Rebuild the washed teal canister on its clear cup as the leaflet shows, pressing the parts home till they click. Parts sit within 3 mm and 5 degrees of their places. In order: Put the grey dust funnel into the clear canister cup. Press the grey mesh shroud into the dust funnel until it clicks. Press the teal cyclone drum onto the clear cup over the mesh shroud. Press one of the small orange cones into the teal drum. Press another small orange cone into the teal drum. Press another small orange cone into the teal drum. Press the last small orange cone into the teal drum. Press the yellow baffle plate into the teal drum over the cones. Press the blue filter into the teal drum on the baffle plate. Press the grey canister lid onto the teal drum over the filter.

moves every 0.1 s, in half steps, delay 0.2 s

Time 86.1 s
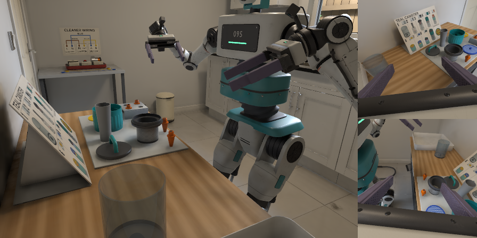C520 R488535534526548416404504472128e518549627 L532534412413548507508499600128e639560410

hold
R500494500 L500494500
R500480500e500482500 L500480500e500480498
R500466500e500464500 L500466500e500466502
R500460500e502458500 L500460500e500460504
R500466500e502464500 L500466500e500464504
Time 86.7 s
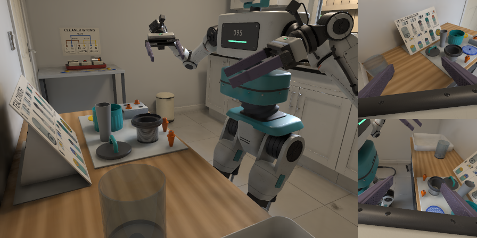C520 R488531534526548416404504472128e518544627 L532529412413548507508499600128e639555410

R500478500e502478500 L500478500e500476504
hold
hold
hold
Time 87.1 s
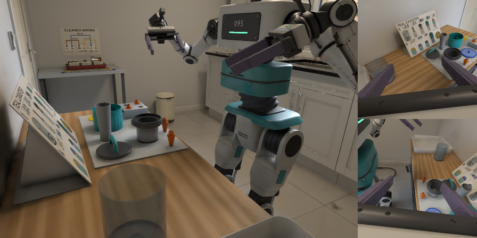C520 R488526534526548417404504472128e518539627 L532525412413548507508499600128e639550410

hold
B500500499
B500500493
B500500481
B500500467
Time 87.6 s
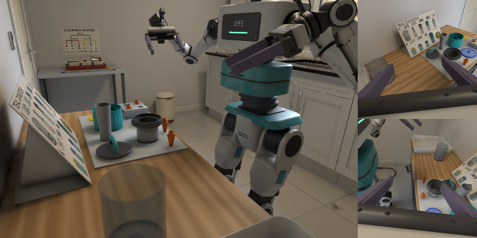C520 R488526535526548416404504473128e519539627 L532525412413548507508499600128e638550410

R500500502 L498500502 B500500455
B500500444
R500500502 B500500436
B500500430
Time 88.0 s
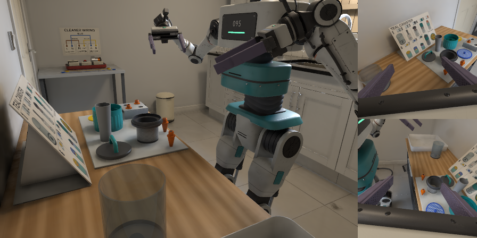C520 R490526546517548414401504483128e533539635 L520525419414548517519499598128e623550404

L498500500 B500500426
B500500425
B500500427
B500500431
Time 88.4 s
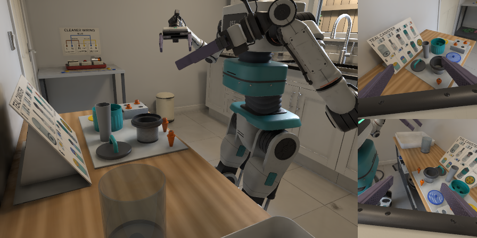C520 R498526566498548412400504505128e560540644 L500525436420548535540499592128e597550399

B500500438
B500500448
B500500459
L502500498 B500500471
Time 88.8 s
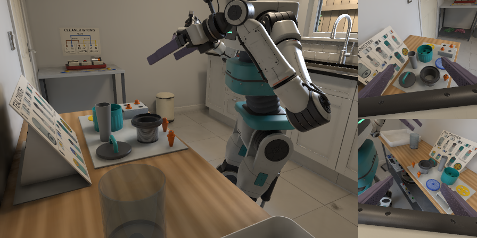C520 R510526585479548415404504527128e584540647 L484525457429548552559499581128e574550400

B500500484
R498500498 L502500498
hold
hold
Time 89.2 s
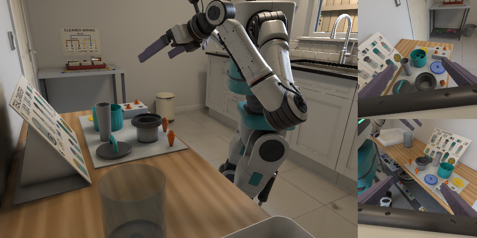C520 R514526589474548416405504532128e591539647 L481525463432548556563499578128e567550401

R500500500
hold
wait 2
L498500502502500498500
L494502504504500498500
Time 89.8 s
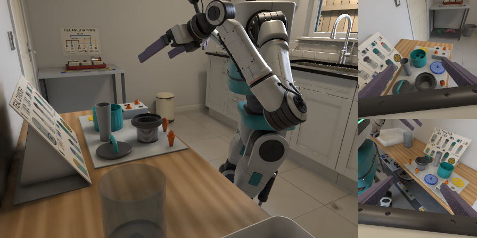C520 R514526589474548416405504532128e591539647 L481525463432548556563499578128e568550401

L488504507506500496500e484504505
L485506509507500491500e474506508
L481508513509500489500e470504508
L475512518511500487500e468504508
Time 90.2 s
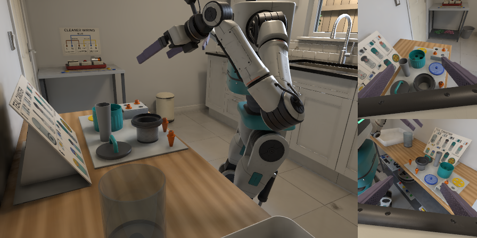C520 R514526589474548416405504532128e591539647 L479525464434548558563494577128e564551401

L474514524511500485500e462504509
L470514528511500483500e457502509
L468518532511500481500e451500513
L466522536511500479500e449498515
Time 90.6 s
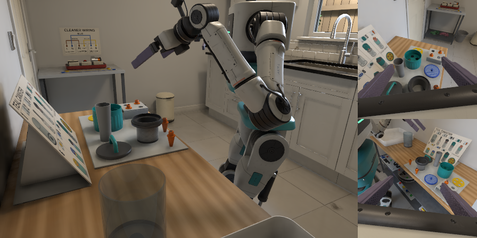C520 R514526589474548416405504532128e591539647 L472529470441551562561478576128e556551403

L465524540508500477500e445494516
L463526543504500476500e439492516
L465530546502498476500e439484516
L465534546498496476500e441480514
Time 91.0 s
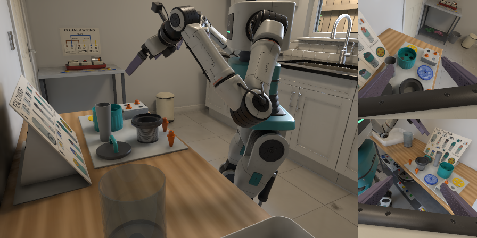C520 R514526589474548416405504532128e591539647 L465534478449556565557465575128e544550407

L465536544494496476500e441474516
L467538540492496476500e441470518
L468538534488492477500e443464516
L468540528485490479500e445460516
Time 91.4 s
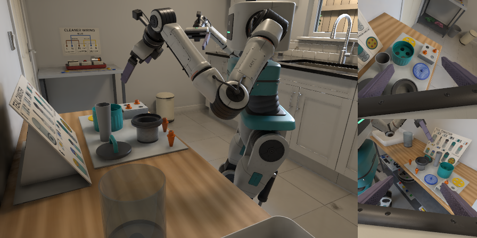C520 R514526589474548416405504532128e591539647 L456543488460569561546458578128e530544410

L467540518481488481500e449456515
L466540508479486483500e453454513
L466536498477484488500e457452513
L465532486475482490500e463452511
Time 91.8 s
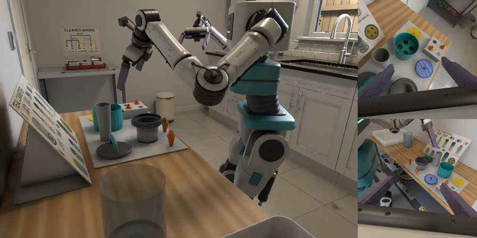C520 R514526589474548416405504532128e591539647 L449552492466582545532465588128e519535414

L466528478475482492500e467452510
L466522470476480496500e473454510
L466516466478480498500e477456510
L467512462480482499500e480458507
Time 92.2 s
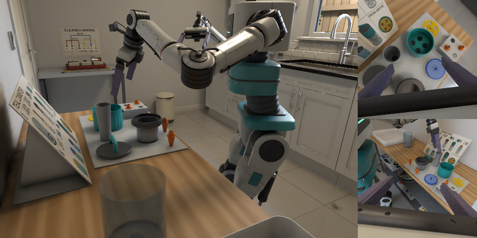C520 R514526589474548416405504532128e591539647 L442557487466590527519479596128e511524417

L471508462480482499500e482462507
L473502462482484501500e486462505
L478498465486486503500e490472505
L482498471488488503500e494478502
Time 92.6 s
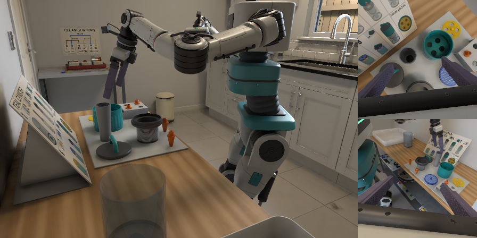C520 R514526589474548416405504532128e591539647 L436559479464593509506493600128e507516418

L487500479492492501500e494486504
L491498487494494500500e496488502
L497498492
L500500498
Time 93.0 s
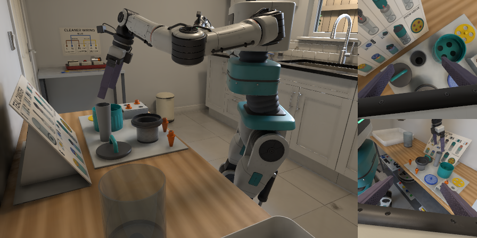C520 R514526589474548416405504532128e591539647 L433558474463593500499500600128e506512419

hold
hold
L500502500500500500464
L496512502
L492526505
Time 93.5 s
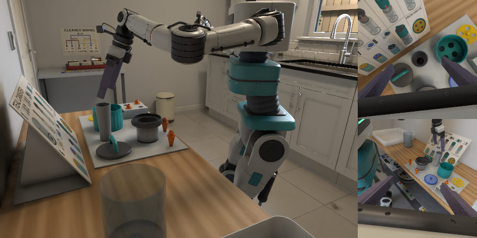C520 R514526589474548416405504532128e591539647 L433558474463593499499500600128e506512419

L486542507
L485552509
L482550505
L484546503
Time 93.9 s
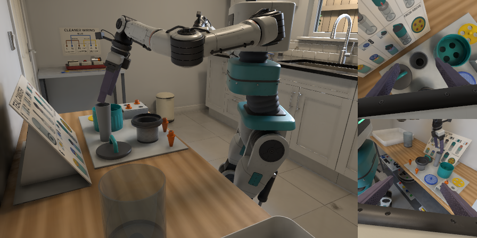C520 R514526589474548416405504532128e591539647 L430568475463593499498500600092e505515421

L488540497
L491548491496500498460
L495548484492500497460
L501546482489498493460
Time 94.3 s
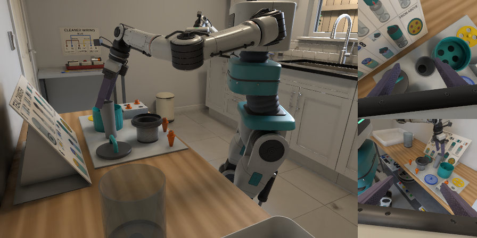C520 R515526589474548416405504532128e591539647 L427570478460592504500496600093e505517422

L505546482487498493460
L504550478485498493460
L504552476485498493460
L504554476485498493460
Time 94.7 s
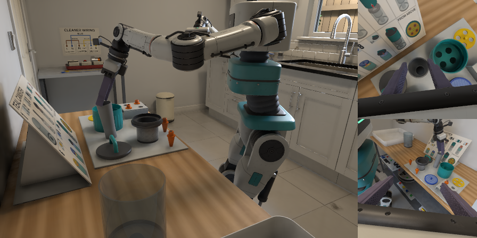C520 R515526589474548416405504532128e591539647 L426569479460591505500494600055e505517422

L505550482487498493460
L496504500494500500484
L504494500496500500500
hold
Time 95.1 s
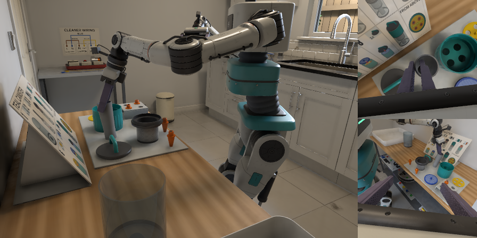C520 R514526588474548416405504532128e591539647 L427576476463593500499500600012e505519423

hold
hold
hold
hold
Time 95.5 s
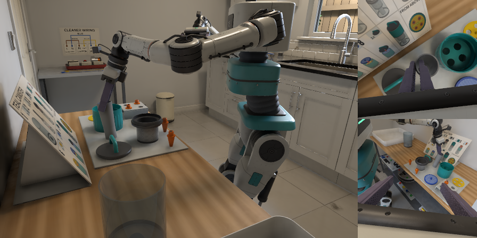C520 R514526589474548416405504532128e591539647 L427575475463593499499501600011e505519423

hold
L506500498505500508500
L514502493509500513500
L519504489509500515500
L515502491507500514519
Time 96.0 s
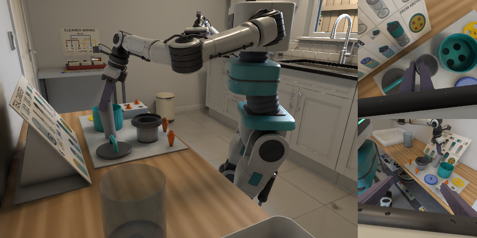C520 R514526589474548416405504532128e591539647 L428576475458591502499498600011e508520419

L510502497505500508500
L504500500
hold
hold
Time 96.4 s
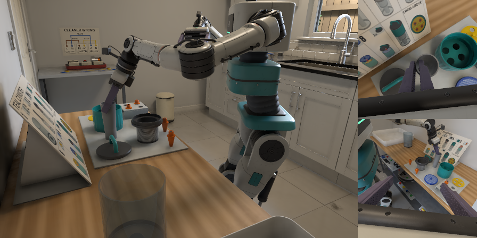C520 R514526589474548416405504532128e591539647 L431576474452587505499494600024e512521414

hold
L500498500
L500484500500500498500
L502468500498500496500
L504458504495500492500
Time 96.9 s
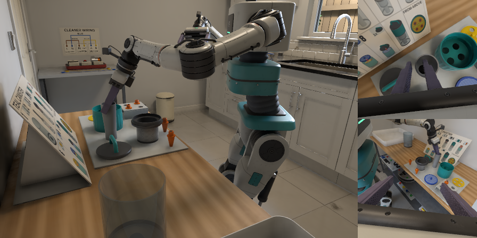C520 R514526589474548416405504532128e591539647 L431575473452588505499494600030e512520414

L509454507495500490540
L517456515495500490540
L524464522493500490540
L524478522493500490540
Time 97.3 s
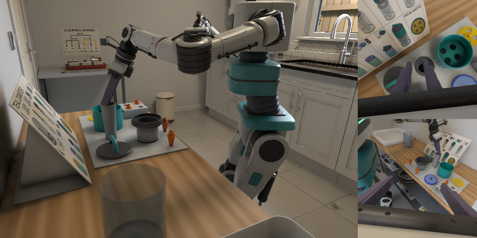C520 R514526589474548416405504532128e591539647 L433565475458591502499497600030e508516417

L517494517495500492540
L509502507498500496530
L502502504500500498500
hold
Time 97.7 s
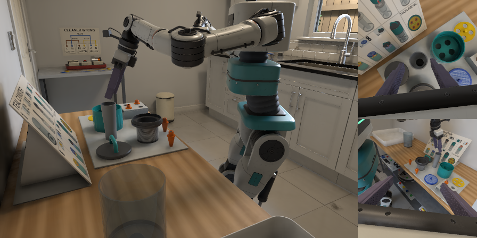C520 R514526589474548416405504532128e591539647 L436562479462593499499501600070e505514420

L500500500
hold
hold
L494516498
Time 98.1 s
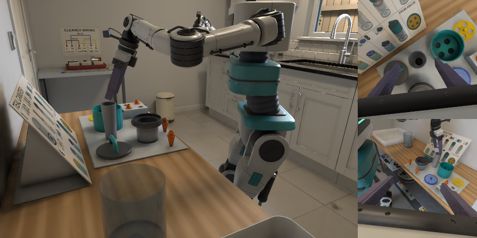C520 R514526589474548416405504532128e591539647 L436562479463593499499501600092e505514421

L488534499
L484546499
L480548499
L482542501
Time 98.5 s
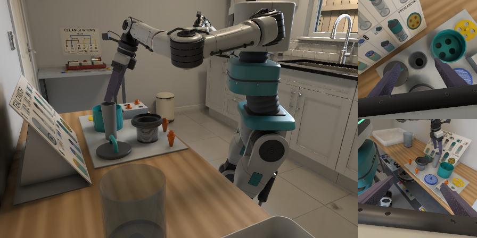C520 R514526589474548416405504532128e591539647 L434568479463593499499501600092e505517421

L486532501
L492518501
L498506500
hold
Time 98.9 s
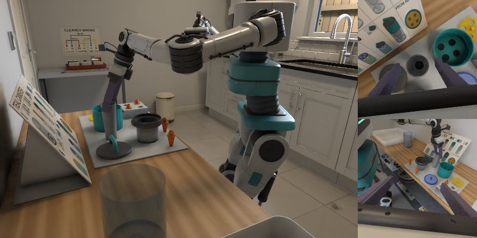C520 R514526589474548416405504532128e591539647 L431575479463593499499501600092e505519423

L500498500500500500460
L500500500500500500460
L500500500500500500460
hold
L500500500500500500460
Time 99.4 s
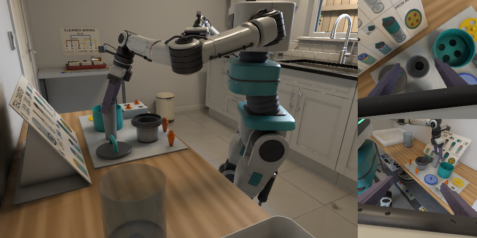C520 R514526589474548416405504532128e591539647 L431575479463593499499501600086e505519423

L500500500500500500460
L500500500500500500490
L500500500500500500490
L500500500500500500490
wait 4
L502476498
L505452490
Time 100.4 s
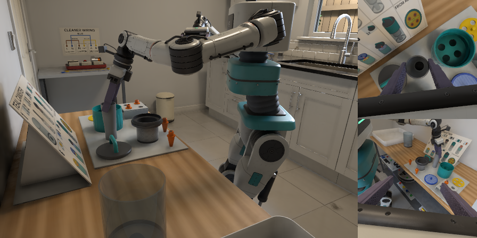C520 R514526589474548416405504532128e591539647 L431575479463593499499501600058e505519423

L514432467500494500500
L522426442500488500500
L531432424500486500500
L534442413500484500500
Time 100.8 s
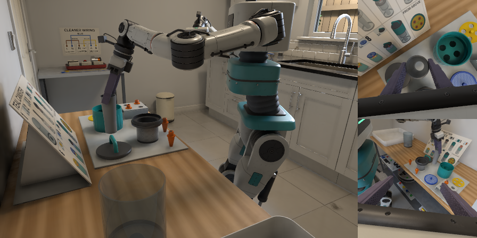C520 R514526589474548416405504532128e591539647 L435561470462593497493500600058e507514418

L536448409500484498500
L538450407500484498500
L540454405500484498500
L540460405500484500500
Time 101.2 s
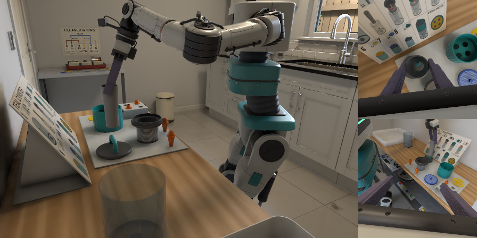C520 R514526589474548416405504532128e591539647 L442550453463593494483500599058e517509405

L540464403500484500500e563476450
L539466401498484498500
L539470401498484498500
L541474401500484500500
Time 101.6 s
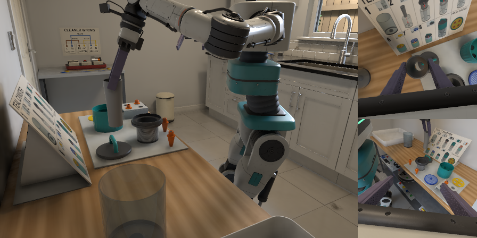C520 R514526589474548416405504532128e591539647 L451542432464593489471500596058e530504394

L541476401500484500500
L541478399500484500500
L541482399500484500500
L541486399500484500500
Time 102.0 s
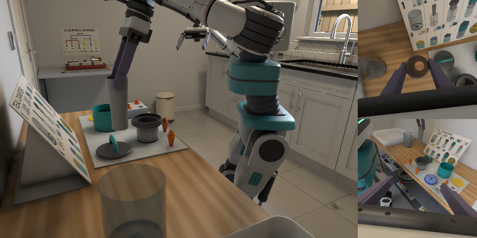C520 R514526589474548416405504532128e591539647 L461536407466593485459500591058e545502387

L543488399498484498500
L543490399498484498500
L543490397498484500500
L541492397500484500500
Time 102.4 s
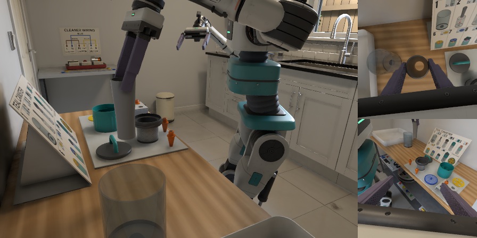C520 R514526589474548416405504532128e591539647 L469534388468593481450500586058e558499384

L541494399500484500500
L540498403498484500500
L533498424498488500500
L524498446498492500500
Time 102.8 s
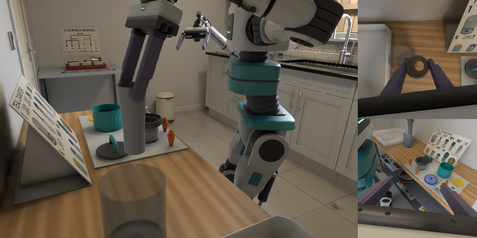C520 R514526589474548416405504532128e591539647 L479533364471593477439500579058e568497383

L512500473
L503500492500498500500
L500500500
hold
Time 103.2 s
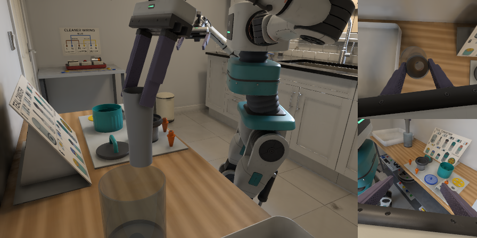C520 R514526589474548416405504532128e591539647 L481533358471593476437500578058e571496383

L500500496
L493502478
L487510459
L487544455
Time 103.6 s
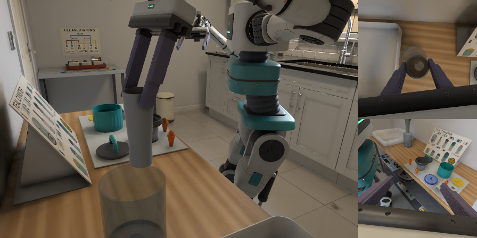C520 R514526589474548416405504532128e591539647 L480533355471593476437500578058e570497383

L490578465
L495598480e514504497
L498606494
L500602500
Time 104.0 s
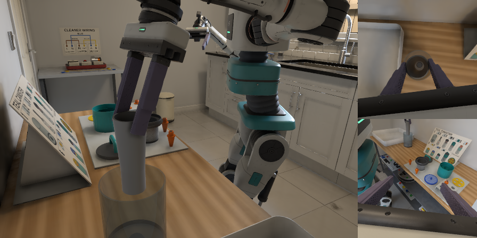C520 R514526589474548416405504532128e591539647 L478551349471593476437500577058e570497383

L502594500
L502580500
L500566500
L500552500
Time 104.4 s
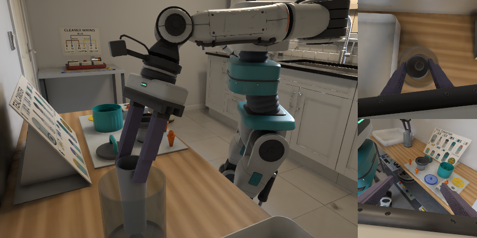C520 R514526589474548416405504532128e591539647 L479570349471593476437500577058e570497383

L502540502
L502522502
hold
hold
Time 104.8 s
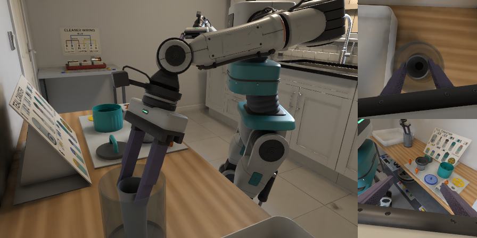C520 R514526589474548416405504532128e591539647 L478576349470592475437500577058e569498383

hold
L502504500502500498511
L502502500
L502500500
hold
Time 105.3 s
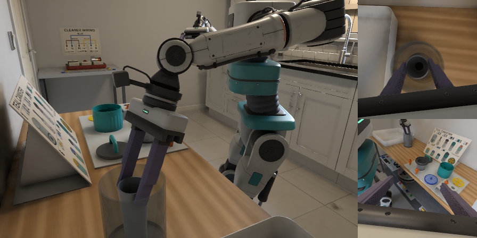C520 R514526589474548416405504532128e591539647 L478576349471593476437500578058e569498383

hold
hold
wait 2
L498478502
L498452502
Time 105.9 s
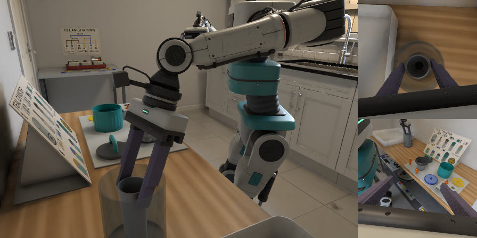C520 R514526589474548416405504532128e591539647 L479576349471593476437500577069e569498383

L500426504
L501410510500500500540
L500420536500504500540
L499444568500508498540
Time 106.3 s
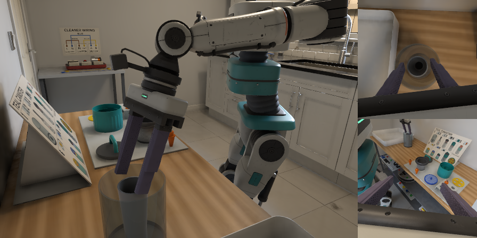C520 R514526589474548416405504532128e591539647 L478562350471593476437500577069e571497383

L496482588500512498540e508504499
L497514598500516498538
L497528602502518498500
L497530602502518498500
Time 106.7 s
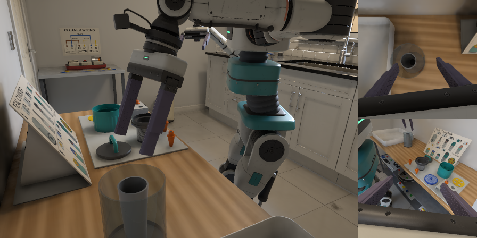C520 R514526589474548416405504532128e591539647 L478556368470593478444501583109e573497383

L495526605502520500500
L495522605502520500500
L497518606502518498500
L497516606502518498500
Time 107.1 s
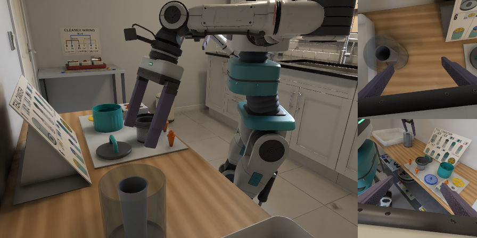C520 R514526589474548416405504532128e591539647 L477561387468593482455501589128e572497383

L497514606502518498500
L497512604502518498500
L497512604502518498500
L497510604502520500500
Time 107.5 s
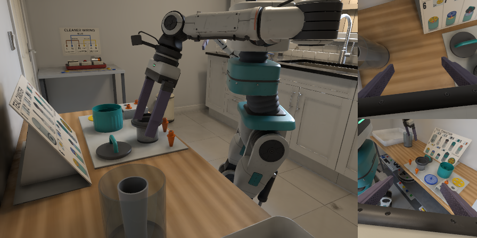C520 R514526589474548416405504532128e591539647 L476565413467594488468501595128e563500383

L497508606502520500500
L497508606500518498500e427520515
L497508606500518498500
L495504607502518500500
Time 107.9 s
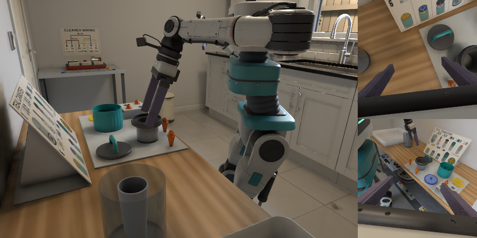C520 R514526589474548416405504532128e591539647 L476566433466594492481501598128e549505386

L499506606502518498500
L497504604500518498500
L497504604502518500500
L499504600502518500500
